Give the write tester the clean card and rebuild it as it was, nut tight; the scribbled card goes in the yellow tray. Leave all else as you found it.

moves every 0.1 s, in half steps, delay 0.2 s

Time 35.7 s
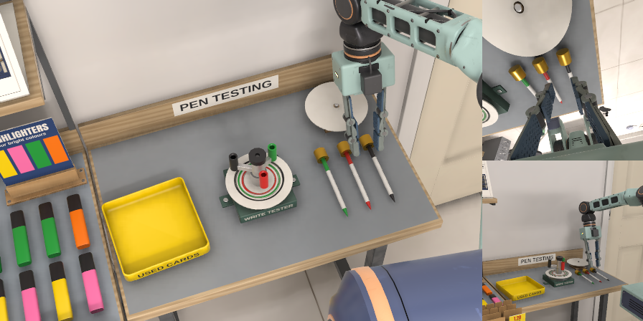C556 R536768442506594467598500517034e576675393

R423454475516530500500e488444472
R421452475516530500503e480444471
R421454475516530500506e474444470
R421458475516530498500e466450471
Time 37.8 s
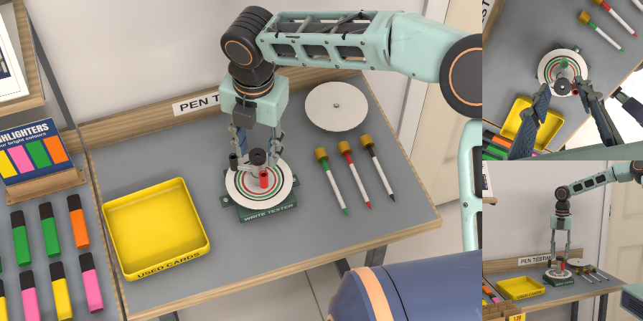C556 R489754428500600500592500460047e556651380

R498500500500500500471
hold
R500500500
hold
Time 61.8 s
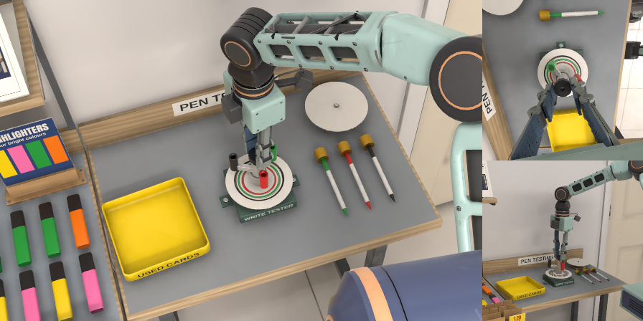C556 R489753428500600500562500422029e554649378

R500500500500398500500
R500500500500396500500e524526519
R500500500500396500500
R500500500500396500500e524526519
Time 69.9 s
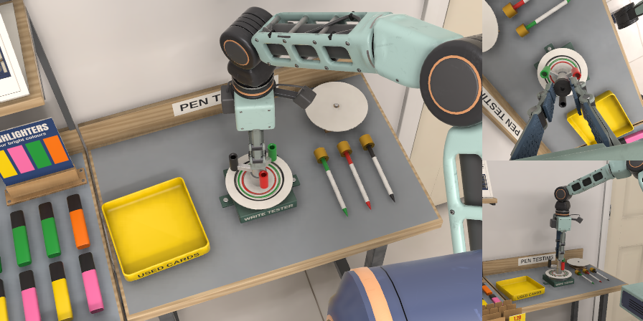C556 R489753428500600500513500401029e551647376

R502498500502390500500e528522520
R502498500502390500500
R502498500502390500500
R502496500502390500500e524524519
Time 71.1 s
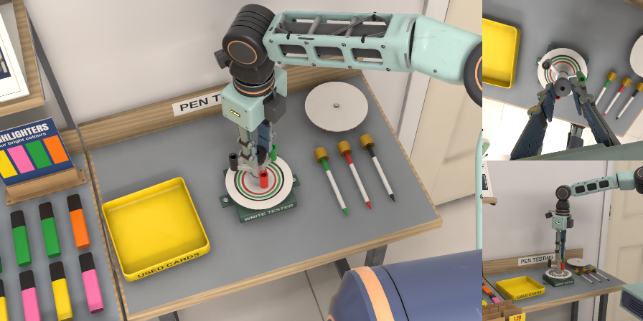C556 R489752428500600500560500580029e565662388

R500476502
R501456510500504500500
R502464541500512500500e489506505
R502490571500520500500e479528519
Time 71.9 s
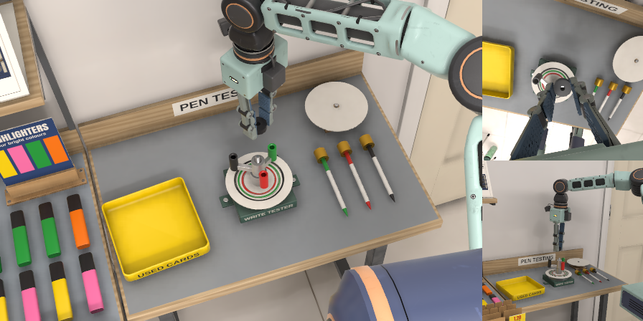C556 R490749443500600499572501570029e559668392

R502586547502526500500e481552522
R500584540502526500500e481552520
R500578528502520500500e486548516
R500570516502514500500
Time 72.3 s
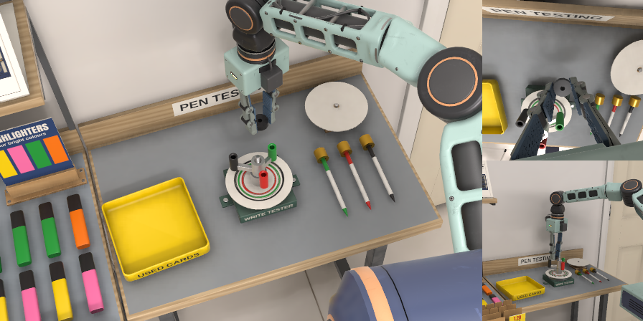C556 R491766455500600499584500554029e553680397

R501552506
R502530502
R500514500
hold
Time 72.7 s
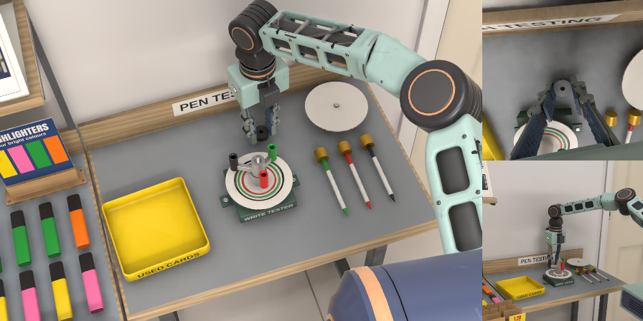C556 R491779458500600500589500547029e552687399

hold
hold
R500500500500500500513
hold
hold
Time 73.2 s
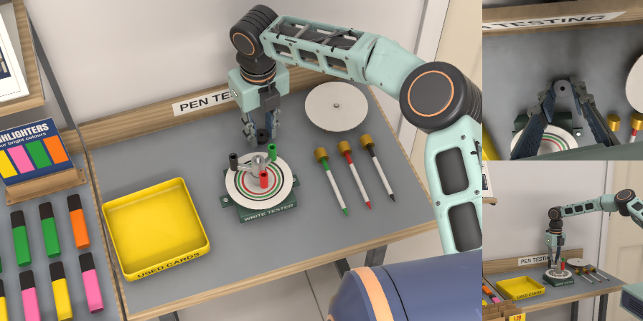C556 R491781458500600500588500547029e552687399

hold
hold
hold
R500486498
R499464496500502500500
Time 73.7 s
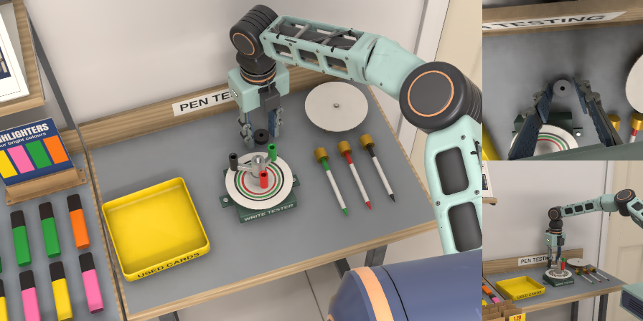C556 R491781458500600500588500547042e552687399

R498446484500512500500
R499440465500522500500
R498434455500530500497e523442479
R497432449500534500500e521442477
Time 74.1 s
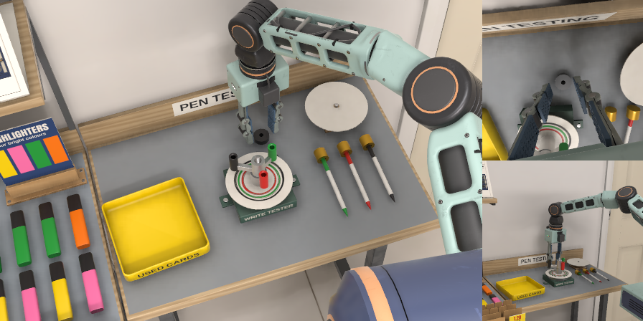C556 R491772455500600500591500541042e554679396

R497436447498534500496
R496438443498534500500
R496446439498534500500
R497460433498534500500
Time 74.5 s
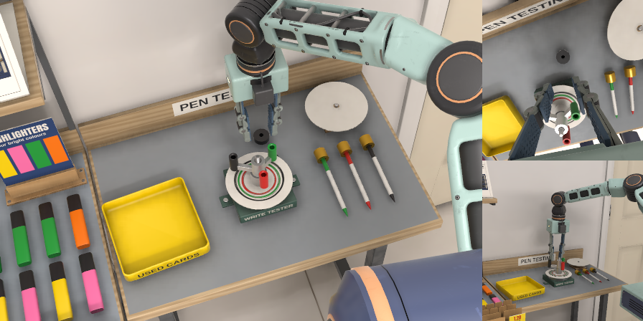C556 R490758444500600501599500517036e558665390

R496474439498528500500
R498484453498520500500e509474479
R500492472498512500497
R499498490
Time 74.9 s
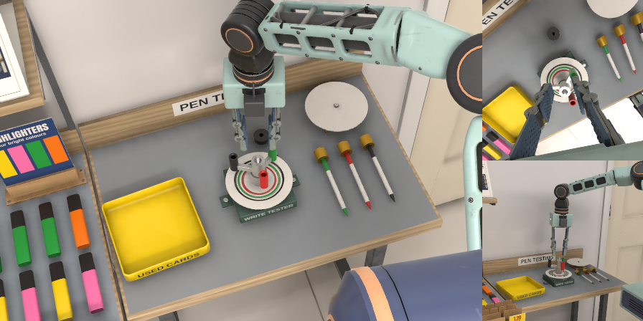C556 R489750431500600501600500494036e560655383

hold
R500500500
hold
hold
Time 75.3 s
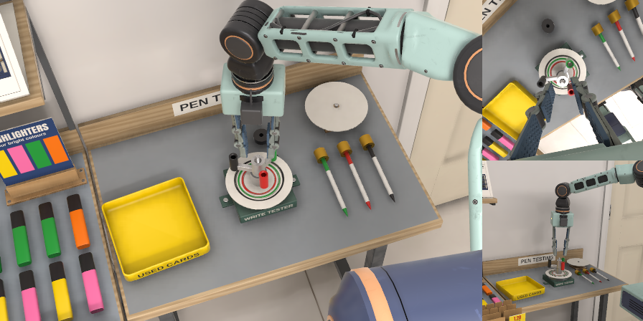C556 R489749428500600500600500490033e560654383

hold
R498522500
R498542500
R498548500
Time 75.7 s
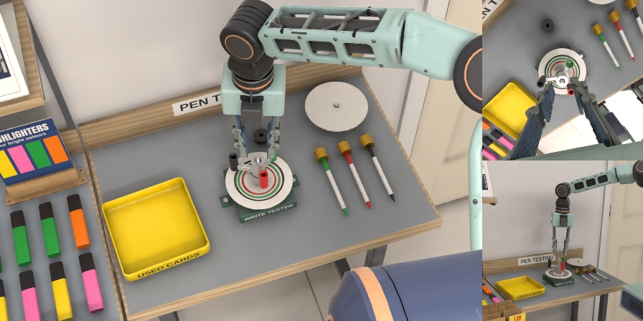C556 R489751428500600500600500490033e560655383

R500540500
R500522500
hold
hold
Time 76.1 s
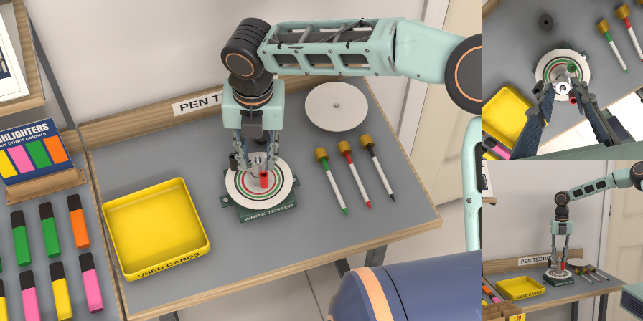C556 R489759428500600500600500491033e559657385

R500500500500500500481
R500500500
hold
hold
hold
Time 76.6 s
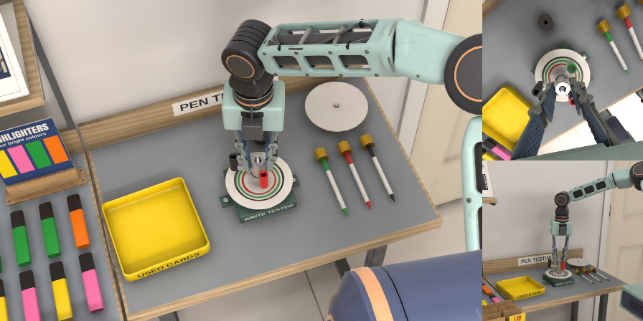C556 R489759428500600500600500491022e559657385

R500500500500500500492
R500496500
R500482500
R500466500e509490493
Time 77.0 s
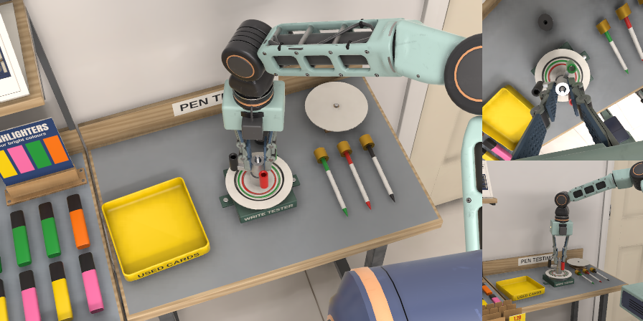C556 R489759428500600500600500491022e559657385

R500454500
R500450500
R500452500
R500460500
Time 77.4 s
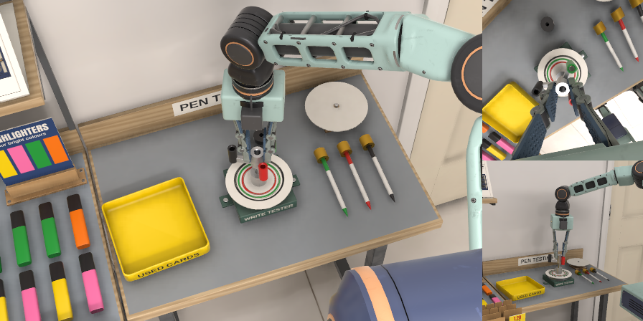C556 R489750428500600500600500491022e560654383

R500478500
hold
hold
hold
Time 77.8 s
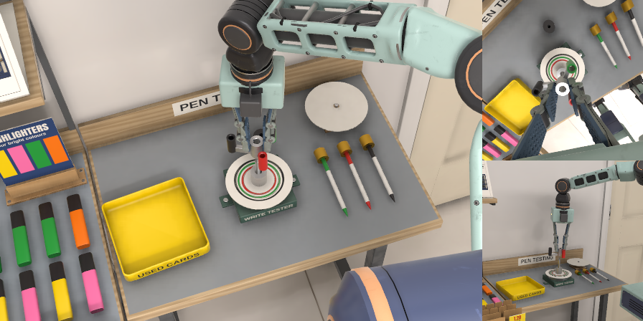C556 R489744428500600500600500491022e560652381

hold
R504496474
R510496445e522474475
R512506425e527468467
R513524417e520470469
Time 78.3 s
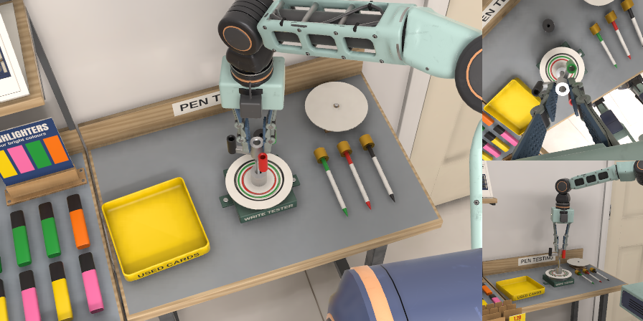C556 R490744424500600500600500490022e562649378

R510550425498502500500e511484481
R509572437e502498498
R507582452e494510511
R505584462e489516519
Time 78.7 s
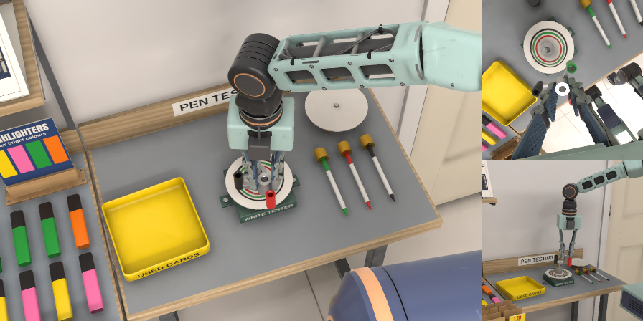C556 R492752408500600501599500490022e564645374

R503580476e485522524
R501572492e484526526
R500554500e487524522
R500534500
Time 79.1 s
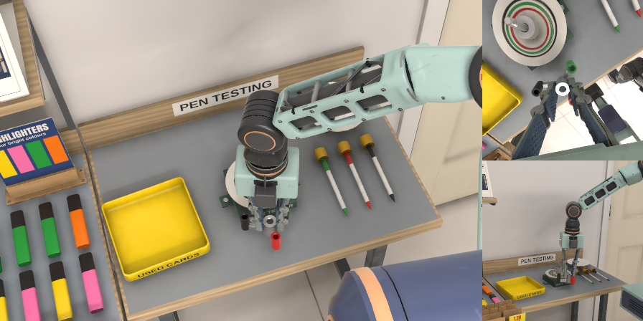C556 R493770401500600500599500490022e561650379

R502516500
hold
hold
R500502500500502500512
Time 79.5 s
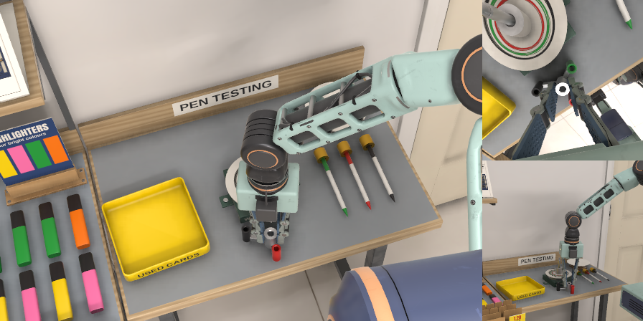C556 R493776401500600500599500490022e560652381

hold
hold
hold
R500488502
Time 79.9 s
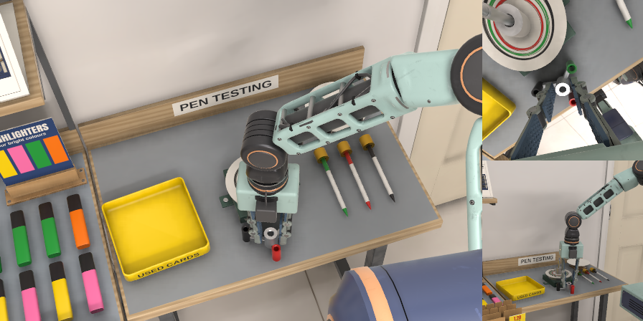C556 R493777401500600500599500489034e559652381

R499468504
R498450518500500500504
R494442544
R491442563500500500507e514506504
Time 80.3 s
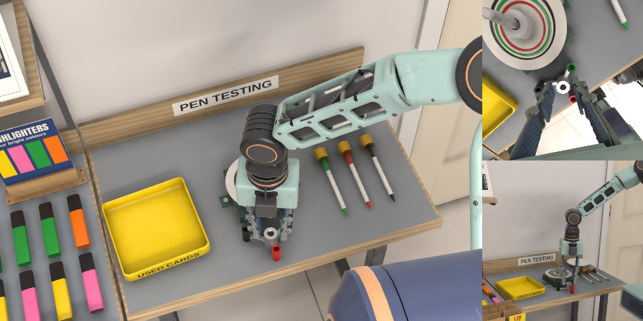C556 R493770402500600500599500489035e561650379

R488444569
R488446571500500500504
R488448569
R491454563
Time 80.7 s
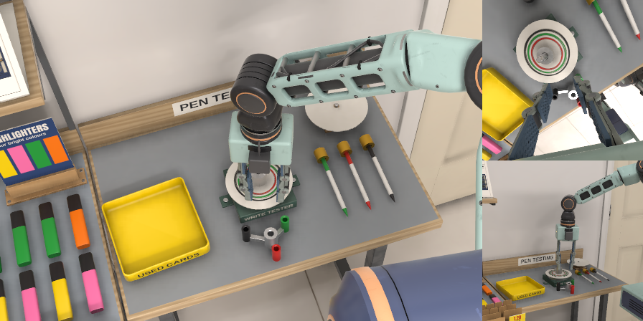C556 R491758417500600500599500489046e562651380

R493464550e494514511
R496478530
R498490512
R498498502502500500503
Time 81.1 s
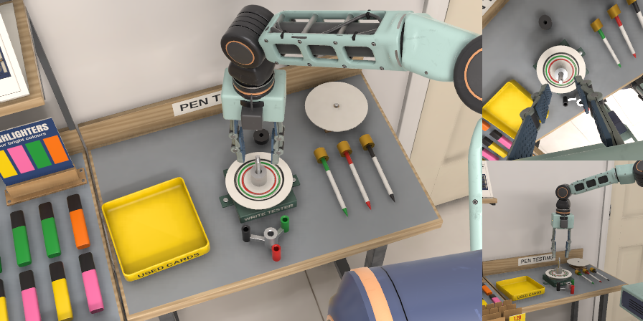C556 R489750428500600499599500489046e560654383

R500500500500500500503
R500500500
hold
hold
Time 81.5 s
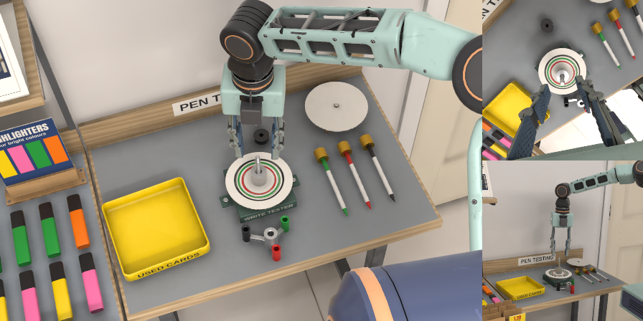C556 R489749428500600500599500489049e560654383

hold
R500524500
R500550500
R500570500
R500574500e497530522
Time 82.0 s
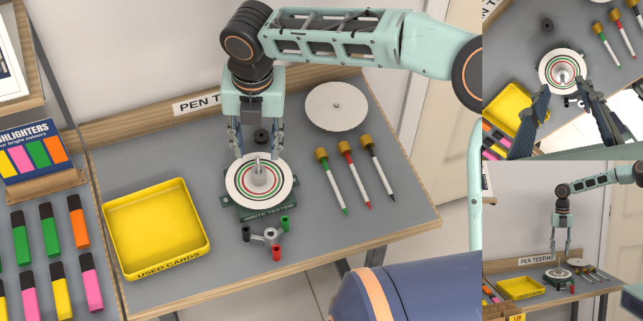C556 R489753428500600500599500489049e559656384

R500562500e499528520
R500542502
R500522500
hold
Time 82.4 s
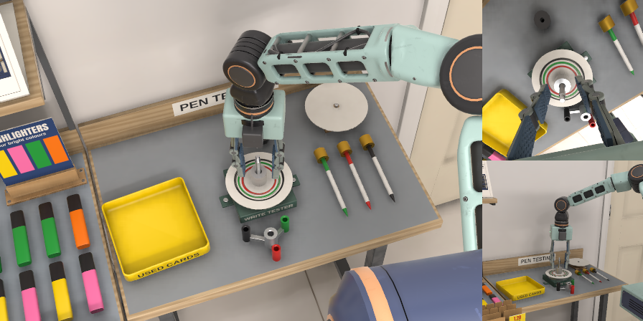C556 R489767428500600499599500489049e558662388

hold
R500498500502500500470
hold
hold
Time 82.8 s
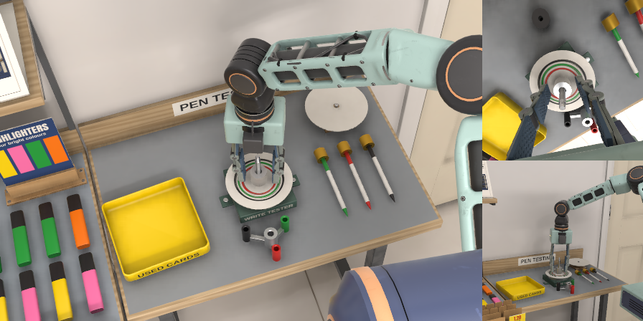C556 R489769428500600500599500489049e558662388

hold
hold
hold
R500496500
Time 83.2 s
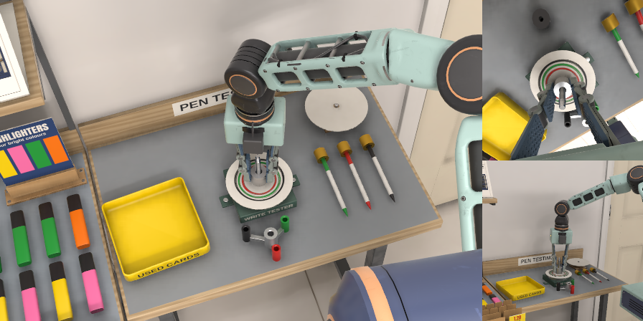C556 R489769428500600500599500489027e558661388

R500476500
R500450500
R500430500
R500424500e509476481
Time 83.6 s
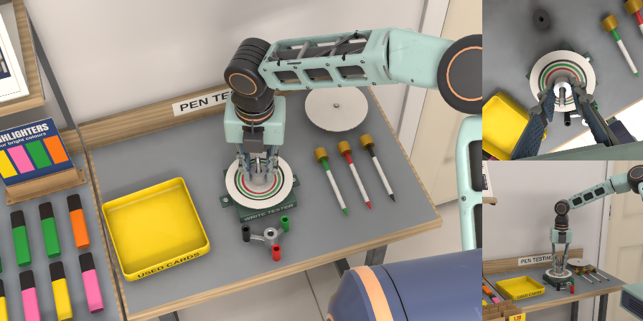C556 R489765428500600500599500489027e559659386

R500426500
R502440500498500500500
R500466500
hold
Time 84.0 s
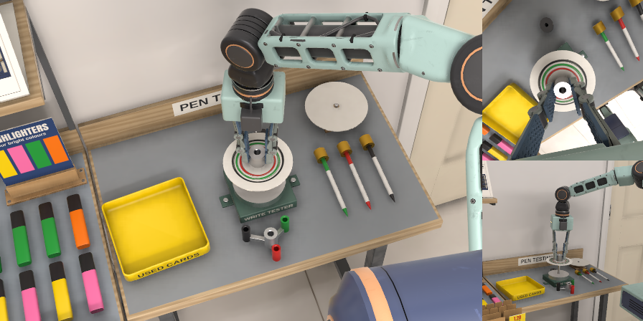C556 R489749428500600500599500489027e560654382

R500500500
hold
hold
R473496488
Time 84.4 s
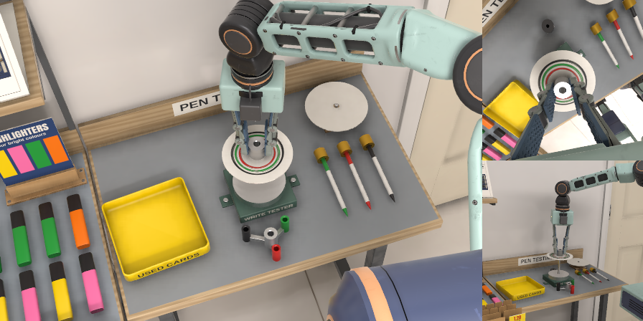C556 R489747428500600500599500489027e560653382

R443496476
R420500469e447510507
R408508465e440518510
R408526463e436524511
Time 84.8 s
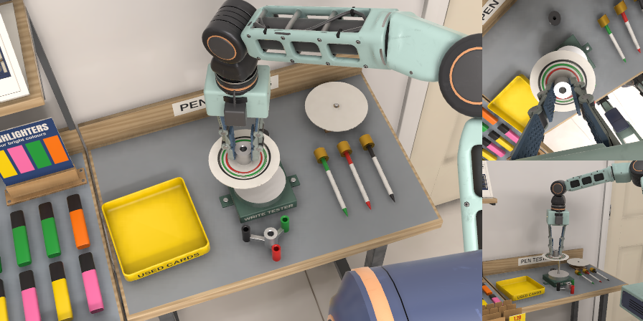C556 R479747424500600500599500489027e553654383

R412544464e434530511
R418554468e436536509
R420558469e434540507
R420558467e433542503
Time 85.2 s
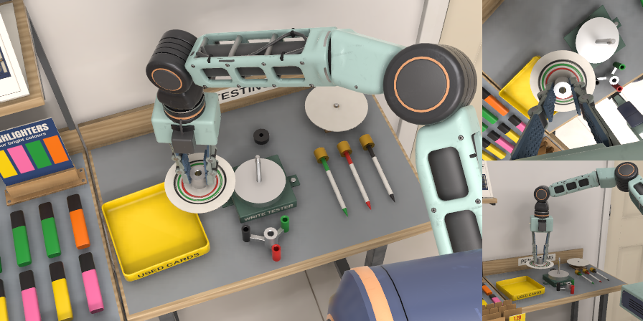C556 R459755416501600500599499489027e537661385

R423560469502500502500e433544501
R440564478e447544503
R462566485
R483554494
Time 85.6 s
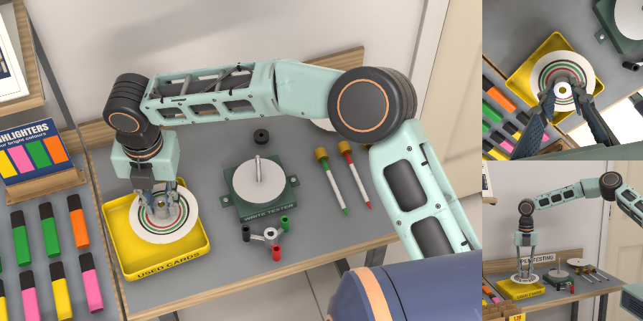C556 R443769410501600500599499489027e523671386

R496536497
R500516500
hold
hold
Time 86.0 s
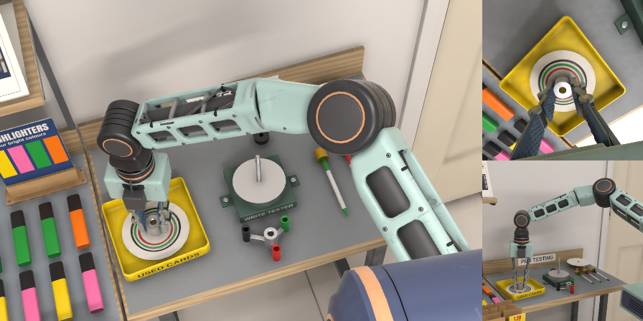C556 R441778409500600500599500489027e520675386

hold
R502500500500500500521
hold
hold
hold
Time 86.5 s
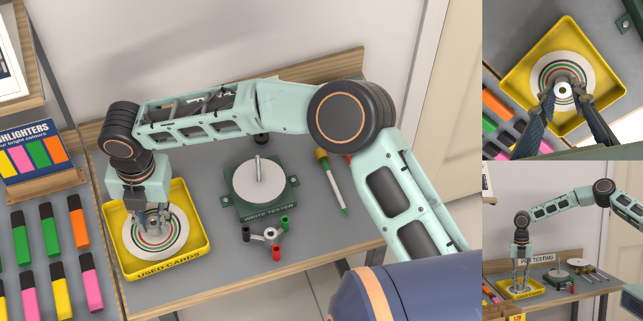C556 R441778409500600500599500489035e520676386

hold
hold
R502486502
R505460505
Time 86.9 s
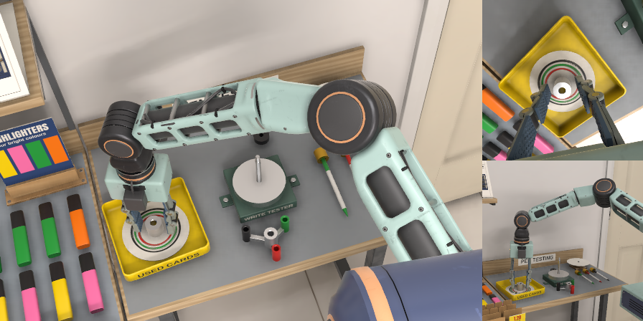C556 R441778409500600500599500489048e520676386

R524442517500498500510
R552440535500494500500e552470507
R572446550498494500519
R579450555498494500500
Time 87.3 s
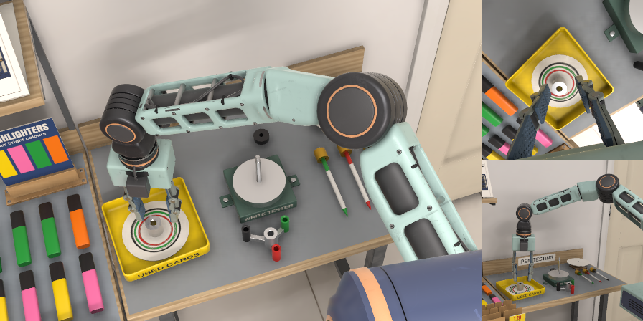C556 R447767413500600501600500491054e526670386

R577450555500494500511
R577450553500494498500
R579456555500492498512e558484504
R581466558500492500500e560492506
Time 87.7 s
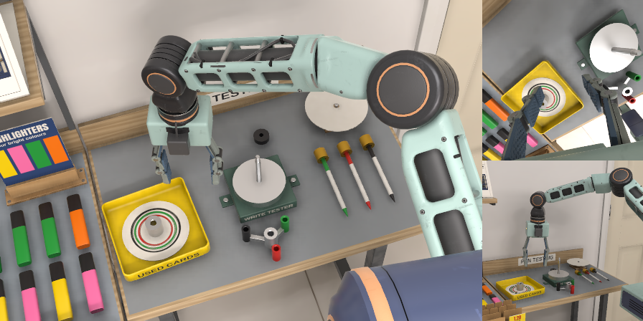C556 R464756425500600500600500496077e540663387

R585486560498494500512e553500507
R583510560500494498500e547510511
R585526560500494498513e546518514
R585530560500494500500e544522514
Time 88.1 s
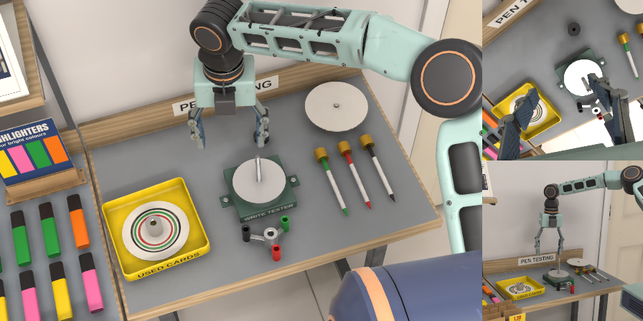C556 R482752438500600500600500501094e553663389

R585530560500494500513e543524512
R585530560500494498500e539526513
R583530560502494498513e537528513
R585530560502494500500
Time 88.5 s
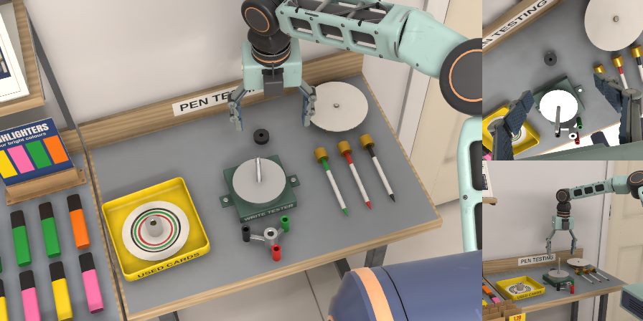C556 R501759451500600499600500506113e562668392

R585530560500494500513
R584530562500494500500
R574528553500494498509
R561522543502496498500
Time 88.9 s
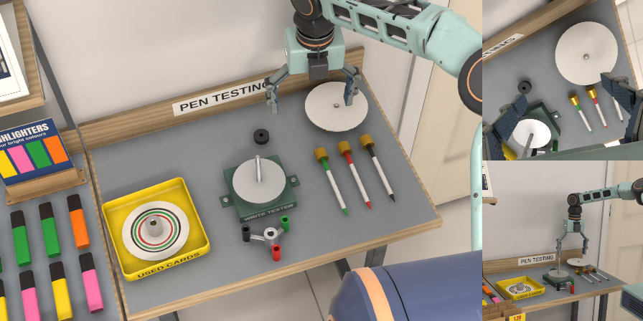C556 R520766465499600499599501511131e569676395

R537512527
R516506512
hold
R500500500500498500500
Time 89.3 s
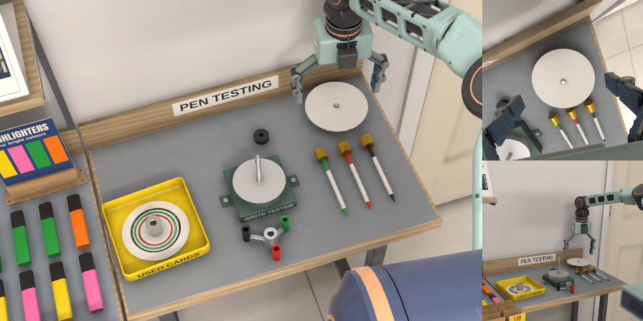C556 R529769471500600500599500513136e571680396

Re506506501
hold
hold
hold
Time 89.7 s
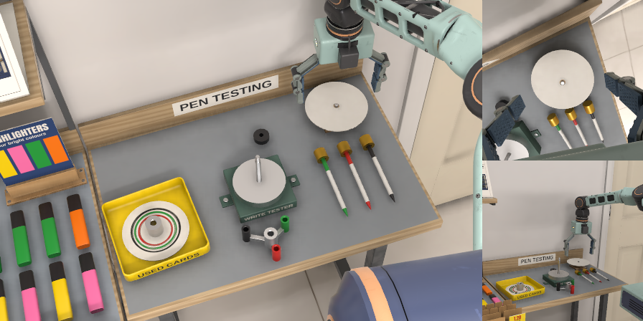C556 R529769471500600500599500514136e572681396

hold
R500522500
R500542500
R498548502
R500538500
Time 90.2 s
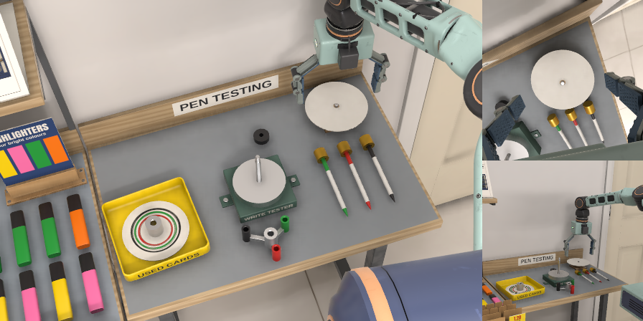C556 R529772471500600500599500514136e571683397

R500522500
hold
hold
R500498500500500500484
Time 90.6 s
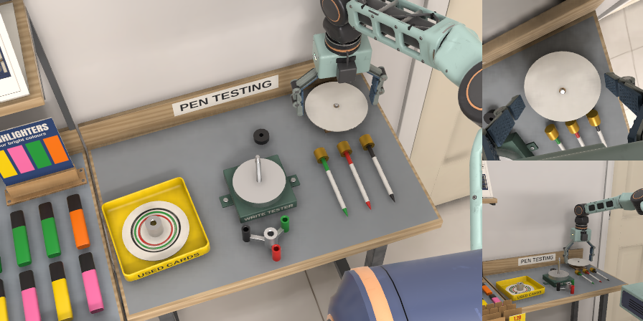C556 R529779471500600500599500514136e571685398

hold
R500500500
hold
hold
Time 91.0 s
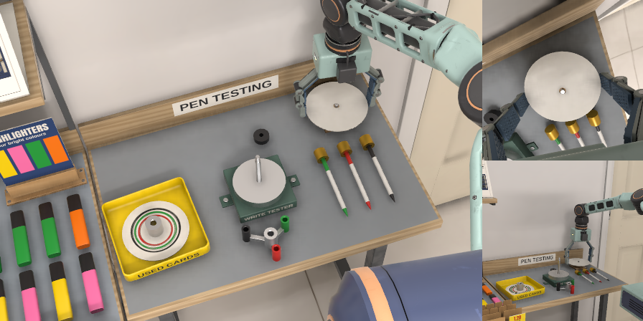C556 R529779471500600500599500514122e571685398

hold
R498478498500502500500
R493456493
R476444472500508500500e502460486
R456446452500514500500e503450480
